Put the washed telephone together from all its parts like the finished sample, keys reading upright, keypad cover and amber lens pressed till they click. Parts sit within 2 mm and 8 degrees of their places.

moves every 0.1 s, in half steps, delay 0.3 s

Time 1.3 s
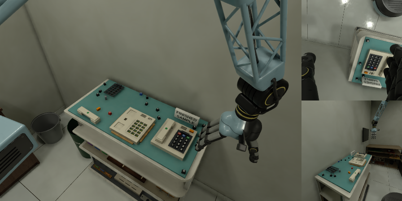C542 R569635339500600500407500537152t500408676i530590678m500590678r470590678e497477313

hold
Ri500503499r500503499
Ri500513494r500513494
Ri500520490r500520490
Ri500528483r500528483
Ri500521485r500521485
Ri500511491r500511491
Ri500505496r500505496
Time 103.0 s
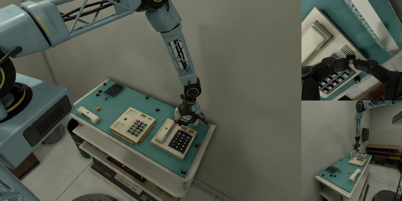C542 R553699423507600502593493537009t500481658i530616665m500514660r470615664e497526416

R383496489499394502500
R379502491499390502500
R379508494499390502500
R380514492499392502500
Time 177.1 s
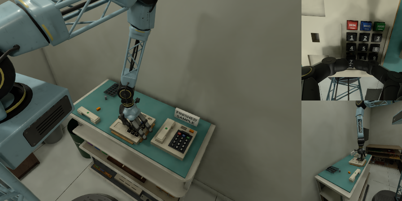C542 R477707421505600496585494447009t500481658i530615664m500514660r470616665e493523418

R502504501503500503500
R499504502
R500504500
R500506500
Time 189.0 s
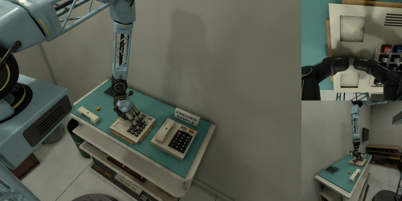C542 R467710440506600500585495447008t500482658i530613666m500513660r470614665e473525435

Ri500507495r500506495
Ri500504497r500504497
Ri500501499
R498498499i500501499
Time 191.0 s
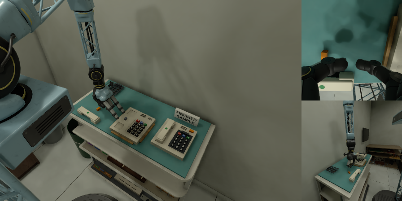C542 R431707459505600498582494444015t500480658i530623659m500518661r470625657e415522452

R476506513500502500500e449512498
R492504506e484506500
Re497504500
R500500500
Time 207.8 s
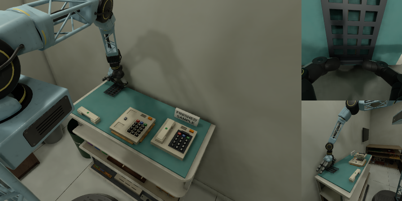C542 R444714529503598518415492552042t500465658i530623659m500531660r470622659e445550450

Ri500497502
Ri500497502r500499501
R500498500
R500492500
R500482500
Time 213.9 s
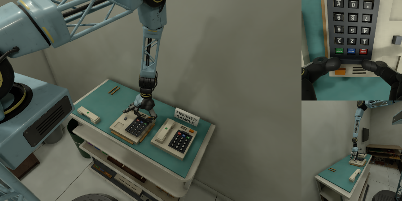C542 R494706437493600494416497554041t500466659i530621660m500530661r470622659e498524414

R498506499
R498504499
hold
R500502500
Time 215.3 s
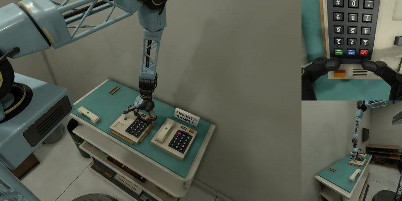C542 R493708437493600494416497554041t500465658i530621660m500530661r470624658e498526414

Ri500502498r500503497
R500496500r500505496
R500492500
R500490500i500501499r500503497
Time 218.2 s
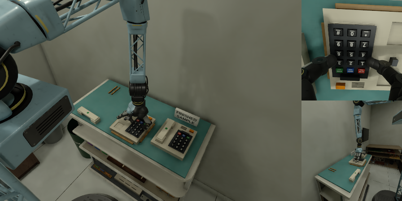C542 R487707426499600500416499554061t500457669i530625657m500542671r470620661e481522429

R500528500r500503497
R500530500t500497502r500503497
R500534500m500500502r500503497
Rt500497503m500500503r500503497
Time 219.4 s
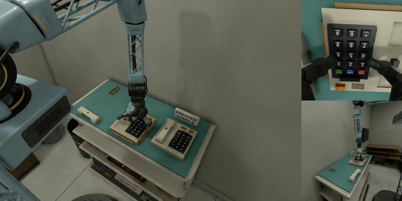C542 R486708426500600500416501554062t500457668i530625657m500542670r470621661e479523430

R500478500502500501500t500502498m500501503r500502498
R501470498t500504501i500499501m500493498
R500476500t500510503i500494505m500477489r500498501
R498488499t500519499i500493506m500466481r500495504
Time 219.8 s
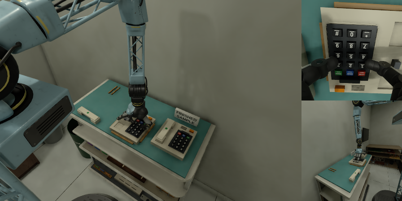C542 R486708426500600500416500554054t500461660i530625657m500538665r470623659e480522429

R490494502500494500500t500497500i500502499m500505499r500503497
R475494508500486500500t500495498m500514504r500503497
R450492515502474501500t500491498m500519507r500505496
R424494522502460501500r500503497
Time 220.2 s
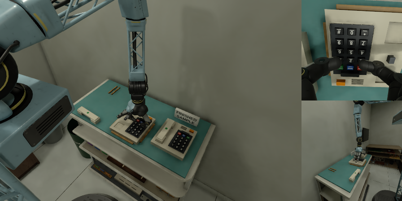C542 R486704426500600500415500553016t500473661i530619661m500513653r470616664e479518429

R403496527499448502500m500504500r500505496
R389498534499442502500r500506495e383502560
R384500535500438503500e373504557
R381502535500436503500e368504550
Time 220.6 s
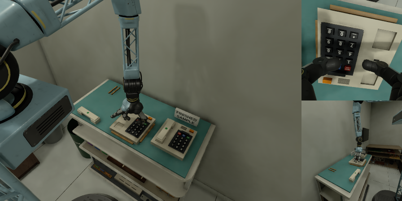C542 R474703429499600501405498533044t500465658i530624657m500532660r470619662e464517438

R377502537500436503500e367504542
R374502537499434502500e371502531
R374502537499432502500e376500523
R374502537499432502500e385500515
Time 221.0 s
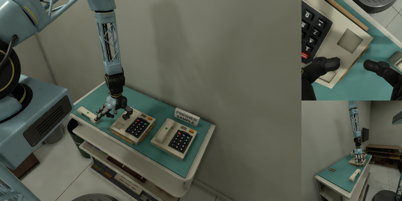C542 R450702437497600499401497487046t500464658i530624657m500534660r470624658e437518448

R379502536500436503500e401498508
R392504534500444503500
R411504527499454502500
R439504519499468502500
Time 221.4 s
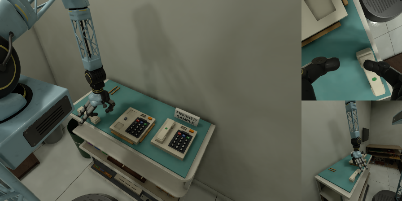C542 R423703445497600497419495442046t500464658i530624657m500534660r470624658e413518452

R464506511499480502500
R483504504
R496502502502498501500
hold
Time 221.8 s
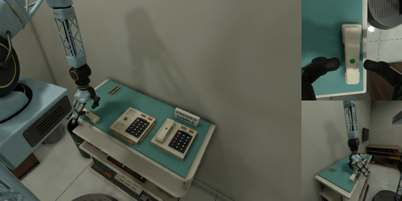C542 R407704450497600495440494420046t500464658i530624657m500534660r470624658e406518452

R500500500500500500500
hold
hold
R498508499
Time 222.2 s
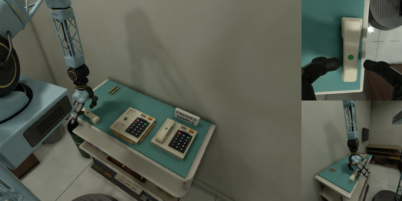C542 R405704450497600495442494419046t500464658i530624657m500534660r470624658e405519452

R498516499
R500530500
R502538501
R501536498
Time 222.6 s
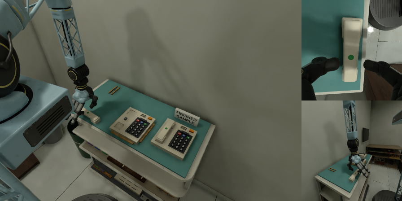C542 R405705450497600495442494419046t500464658i530624657m500534660r470624658e405520452

R502526501
R501516498
R500508500
R500504500
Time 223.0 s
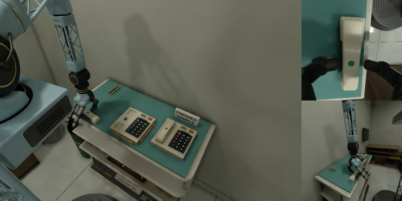C542 R405712450497600495442494419046t500464658i530624657m500534660r470624658e403527454

R500502500
hold
hold
Rm500498500
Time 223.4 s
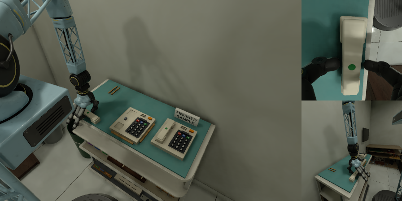C542 R406714450497600495442494419046t500464658i530624657m500534660r470624658e402529454

Rt500503500m500495500
hold
Rt500503500m500495500
Rt500505500m500495500
Rt500505500m500495500
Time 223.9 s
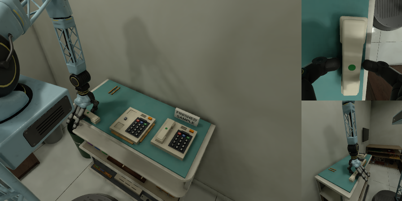C542 R406714450497600495442494419041t500466658i530624657m500530660r470624658e402529454

Rt500505500m500495500
Rt500499500m500499500
Rt500504497i500497503m500491496r500499501
Rt500509495i500493506m500483492r500496504
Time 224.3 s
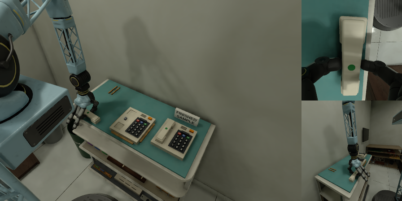C542 R406714450497600495442494419032t500470658i530624657m500526660r470624658e402529454

Rt500514493i500493506m500478488r500492507
Rt500513494i500492506m500480489r500491507
Rt500515494i500492506m500478489r500492506
Ri500492506r500492506
Ri500492505r500492505
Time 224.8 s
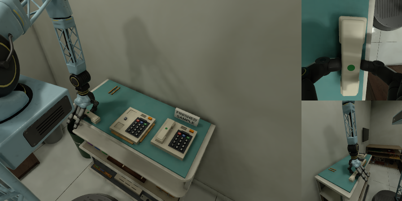C542 R406714450497600495442494419029t500471657i530618663m500524659r470618663e402529454

Ri500492505
R501496498
R504494498500504500500i500493504r500495503
R515488497500512500500r500494503
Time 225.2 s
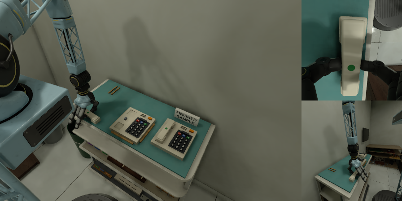C542 R406714450497600495442494419029t500471657i530608670m500524659r470608670e402529454

R529482496500520500500
R555474491500538500500i500497501r500496502
R575468486500554500500i500497501r500496502
R595466484500568500500
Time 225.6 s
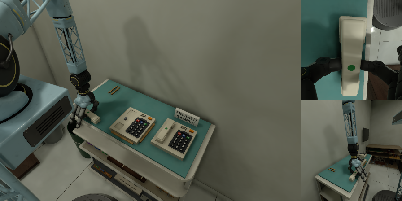C542 R408713450497600495437494422029t500471657i530601674m500524659r470601673e405527454

R606466483500576500500i500496501r500497501
R615472482500580500500
R618480479500582500500i500498501r500498501
R618488479500584500500
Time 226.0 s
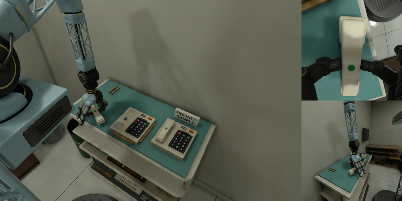C542 R424706447495600497411495454029t500471657i530597675m500524659r470597675e425520451

R613496481500582500500
R601502484500572500500
R584506485500560500500
R560508488500542500500
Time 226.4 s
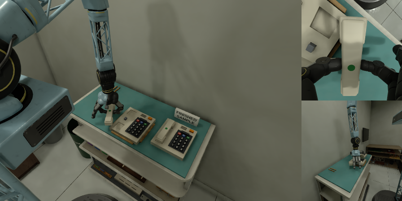C542 R448703443495600500401495513029t500471657i530595676m500524659r470595676e453517443

R536506494501526498500
R517504499501512498500
hold
hold
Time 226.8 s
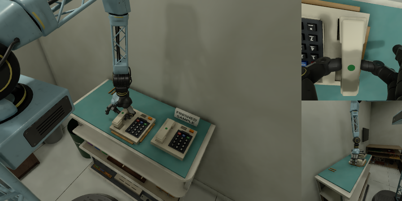C542 R464704440495600502414495550029t500471657i530595676m500524659r470595677e467519436

hold
R500504500
R502508501
R502510501497500500500
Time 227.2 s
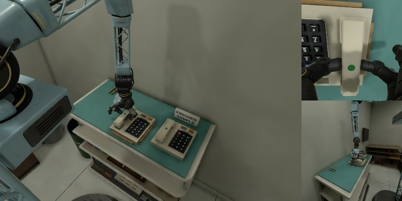C542 R466705440496600503416495553029t500471657i530595676m500524659r470595677e467519437

R502508501
R500508500
R500506500
R500508500
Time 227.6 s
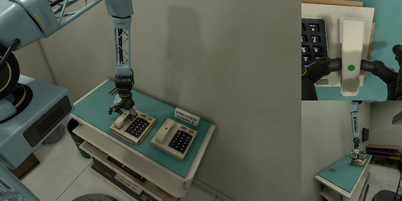C542 R466706441496600502415495553029t500471657i530595676m500524659r470595677e468521437

R500508500
R498508499
R500504500
hold
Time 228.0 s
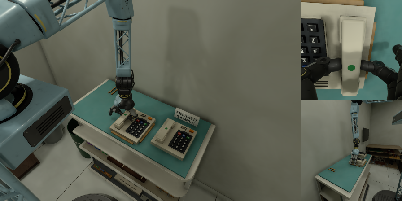C542 R466708441496600502415495553029t500471657i530595676m500524659r470595677e468523437

hold
hold
R500490500
R498482499
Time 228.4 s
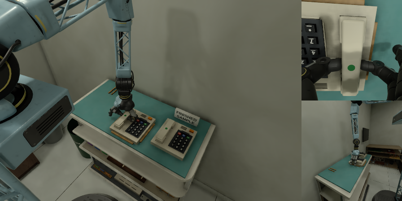C542 R466709441496600502415495553029t500471657i530595676m500524659r470595677e468524437

R500484500
R500492500
hold
hold
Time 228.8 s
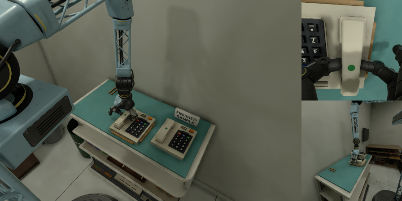C542 R466707441496600502415495553029t500471657i530595676m500524659r470595677e467521437

hold
R500500500
R500502500
R499504502
R499504502501502498500
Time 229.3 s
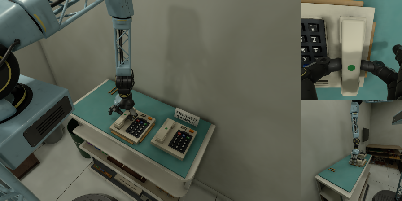C542 R466707441496600502415495553029t500471657i530595676m500524659r470595677e468521437

R500504500
R500506500
R503508500
R502508501
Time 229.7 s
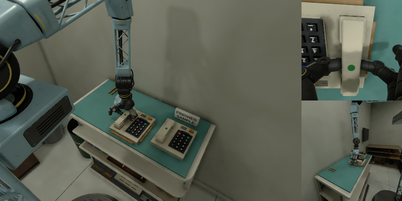C542 R466708441496600502416496554029t500471657i530595676m500524659r470595677e466522438

R500506500
R500504500
R500502500
hold
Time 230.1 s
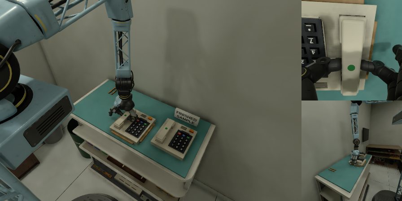C542 R466709441496600502416496554029t500471657i530595676m500524659r470595677e466524438

hold
R500490500
R501482498
R501482498
hold
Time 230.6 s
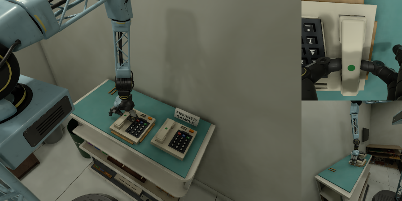C542 R466709441496600502416496554029t500471657i530595676m500524659r470595677e466523438

hold
hold
hold
R500500500
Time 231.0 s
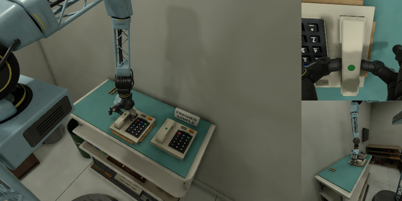C542 R466707441496600502416496554029t500471657i530595676m500524659r470595677e466521437

R499502502502500501500
R499504502
R500506500
R500506500
R500506500
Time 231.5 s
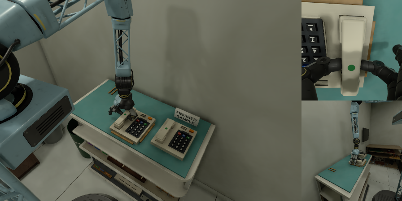C542 R466707441496600503416495554029t500471657i530595676m500524659r470595677e467522437

R500506500
R500506500
R500506500
hold
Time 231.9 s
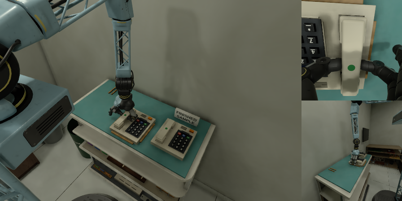C542 R466709441496600503416495554029t500471657i530595676m500524659r470595677e467523437

hold
R500502497
hold
R501502496
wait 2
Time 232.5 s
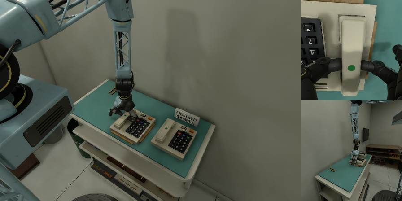C542 R466709441496600503416495554029t500472657i530595676m500524659r470595677e467524438

hold
R498502499
hold
Rt500510496m500483493
Rt500504499m500494498
Rt500499500m500499500
Rm500500501
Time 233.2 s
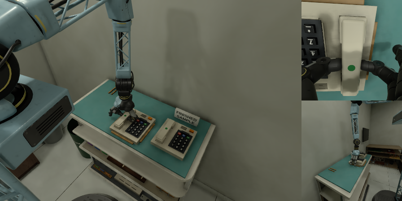C542 R466709441496600503416495554032t500470657i530595676m500525660r470595677e467524438

Rt500499500m500500499
Rt500499500m500501500
Rt500497500m500502500
R500502500t500493500i500510495m500507500r500510495
Rt500491502i500517491m500510500r500517491
Rt500495501i500517490m500507500r500522486
Rt500499500i500516489m500502500r500518487
R500492500i500514489r500512491
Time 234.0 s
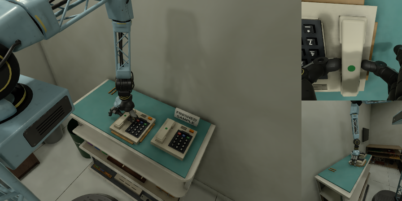C542 R466710441496600503416495554044t500464657i530603672m500532660r470604672e467524438

R501482498t500501500i500511492r500508494
R501470498
R500464500i500503498r500502498
R498474499
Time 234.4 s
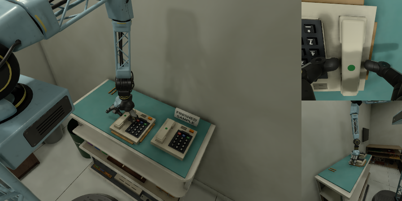C542 R466708441496600503416495554048t500463658i530622659m500534660r470623659e467523437

R501484498
R505484491r500503497
R510470482i500501499
R519448469498500499500
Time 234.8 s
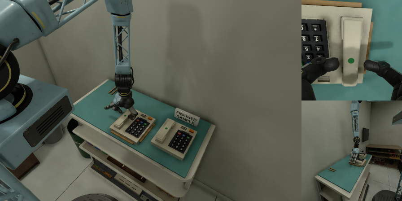C542 R466703440496600503416495554048t500463658i530624658m500534660r470622659e467517436

R528430455497500497500
R534418445497500497500
R536416439497500497500
R534422442497500497500i500502498
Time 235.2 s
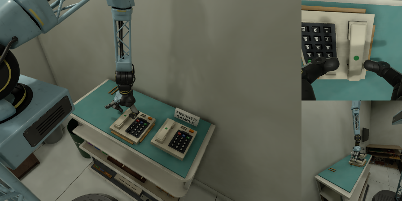C542 R470693434497600502416496554048t500463658i530623658m500534660r470622659e469507431

R530434449497500497500
R521456466
R514474478
R506488490
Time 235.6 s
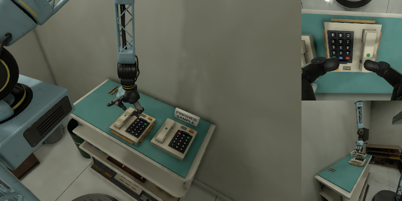C542 R477676423499600501416499554048t500463658i530623659m500534660r470622659e472491421

hold
R500500500
hold
hold
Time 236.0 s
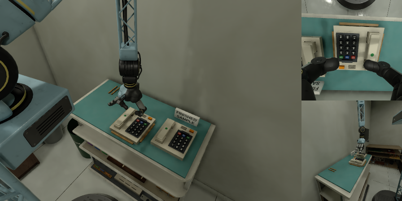C542 R478673420499600501416499554048t500463658i530623659m500534660r470622659e473487418

hold
hold
hold
hold
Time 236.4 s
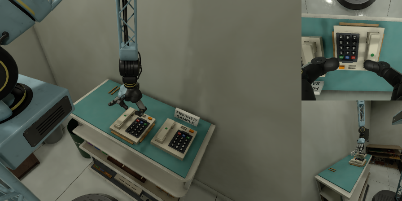C542 R479673420499600500416499554048t500463658i530623659m500534660r470622659e473487418

hold
hold
hold
hold
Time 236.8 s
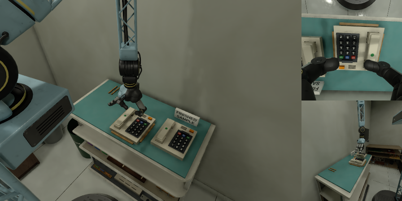C542 R479673420499600500416499554048t500463658i530623659m500534660r470622659e473487418

done
